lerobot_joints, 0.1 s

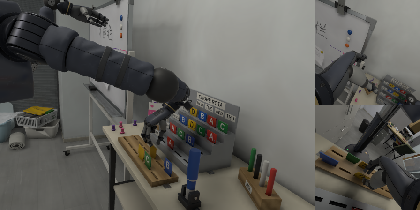R joints 63 51 -77 73 107 -99 -125, 462 -333 83, 0 0 -100, -82 57 0, 18, tips 15 30 124, 24 63 125, 7 64 125, -10 40 66, -21 39 59. L joints 62 23 -12 111 52 -87 72, 580 112 539, 25 -83 -49, -97 -20 -15, 96, tips 15 12 123, 21 -106 124, 4 -106 125, -13 -107 122, -28 -104 102. Torso joints 749. Base. Camera -267 -816 468, 81 53 -26, 56 -82 7
{"right_j1.pos": 62.8, "right_j2.pos": 51.4, "right_j3.pos": -77.1, "right_j4.pos": 73.0, "right_j5.pos": 106.6, "right_j6.pos": -98.7, "right_j7.pos": -125.5, "right_grip.pos": 19, "right_thumb_x.pos": 14.8, "right_thumb_y.pos": 30.4, "right_thumb_z.pos": 124.3, "right_index_x.pos": 24.1, "right_index_y.pos": 63.1, "right_index_z.pos": 125.3, "right_middle_x.pos": 6.8, "right_middle_y.pos": 63.7, "right_middle_z.pos": 125.1, "right_ring_x.pos": -10.1, "right_ring_y.pos": 40.1, "right_ring_z.pos": 65.6, "right_little_x.pos": -21.2, "right_little_y.pos": 38.7, "right_little_z.pos": 59.1, "left_j1.pos": 61.5, "left_j2.pos": 23.4, "left_j3.pos": -11.7, "left_j4.pos": 111.4, "left_j5.pos": 52.4, "left_j6.pos": -86.7, "left_j7.pos": 72.4, "left_grip.pos": 100, "left_thumb_x.pos": 15.0, "left_thumb_y.pos": 12.0, "left_thumb_z.pos": 123.1, "left_index_x.pos": 21.1, "left_index_y.pos": -105.6, "left_index_z.pos": 124.2, "left_middle_x.pos": 4.0, "left_middle_y.pos": -106.2, "left_middle_z.pos": 125.3, "left_ring_x.pos": -12.6, "left_ring_y.pos": -106.9, "left_ring_z.pos": 121.5, "left_little_x.pos": -28.1, "left_little_y.pos": -104.4, "left_little_z.pos": 102.2, "t1.pos": 749.0, "forward.pos": 0.0, "left.pos": 0.0, "turn_left.pos": 0.0}

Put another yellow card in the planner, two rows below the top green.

{"right_j1.pos": 61.6, "right_j2.pos": 49.9, "right_j3.pos": -77.7, "right_j4.pos": 71.9, "right_j5.pos": 104.5, "right_j6.pos": -98.7, "right_j7.pos": -129.2, "right_grip.pos": 19, "right_thumb_x.pos": 14.8, "right_thumb_y.pos": 30.4, "right_thumb_z.pos": 124.3, "right_index_x.pos": 23.8, "right_index_y.pos": 63.8, "right_index_z.pos": 125.2, "right_middle_x.pos": 6.8, "right_middle_y.pos": 63.6, "right_middle_z.pos": 125.4, "right_ring_x.pos": -10.2, "right_ring_y.pos": 40.1, "right_ring_z.pos": 65.8, "right_little_x.pos": -20.8, "right_little_y.pos": 38.9, "right_little_z.pos": 58.7, "left_j1.pos": 61.5, "left_j2.pos": 23.4, "left_j3.pos": -11.7, "left_j4.pos": 111.4, "left_j5.pos": 52.4, "left_j6.pos": -86.7, "left_j7.pos": 72.4, "left_grip.pos": 100, "left_thumb_x.pos": 15.0, "left_thumb_y.pos": 12.0, "left_thumb_z.pos": 123.1, "left_index_x.pos": 21.1, "left_index_y.pos": -105.6, "left_index_z.pos": 124.2, "left_middle_x.pos": 4.0, "left_middle_y.pos": -106.2, "left_middle_z.pos": 125.3, "left_ring_x.pos": -12.6, "left_ring_y.pos": -106.9, "left_ring_z.pos": 121.5, "left_little_x.pos": -28.2, "left_little_y.pos": -104.4, "left_little_z.pos": 102.2, "t1.pos": 749.0, "forward.pos": 0.0, "left.pos": 0.0, "turn_left.pos": 0.0}
